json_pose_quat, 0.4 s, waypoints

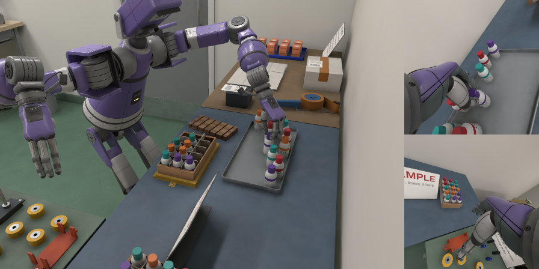R 330 -540 273, 0 0 -100, 86 -50 0, 96, tips 15 -12 123, 21 106 124, 4 106 125, -13 107 122. L 609 138 90, 1 0 -100, -94 34 0, 20, tips 15 -27 124, 24 -61 125, 6 -63 125, -10 -40 66. Base. Camera 1018 -839 741, -51 68 -53, 81 59 -2
{"right": {"position": [0.330, -0.540, 0.273], "rotation": [0.002, 0.867, 0.499, -0.001], "gripper": 0.096, "thumb": [0.015, -0.012, 0.123], "index": [0.021, 0.106, 0.124], "middle": [0.004, 0.106, 0.125], "ring": [-0.013, 0.107, 0.122]}, "left": {"position": [0.609, 0.138, 0.090], "rotation": [0.003, -0.573, 0.820, 0.000], "gripper": 0.020, "thumb": [0.015, -0.027, 0.124], "index": [0.024, -0.061, 0.125], "middle": [0.006, -0.063, 0.125], "ring": [-0.010, -0.040, 0.066]}, "base": [0.000, 0.000, 0.000]}

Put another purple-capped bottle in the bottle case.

{"right": {"position": [0.331, -0.540, 0.274], "rotation": [-0.001, 0.865, 0.501, 0.001]}, "left": {"position": [0.590, 0.110, 0.135], "rotation": [0.010, -0.572, 0.820, -0.003], "gripper": 0.002, "thumb": [0.015, -0.038, 0.122], "index": [0.023, -0.059, 0.124], "middle": [0.006, -0.057, 0.123], "ring": [-0.010, -0.040, 0.063]}}
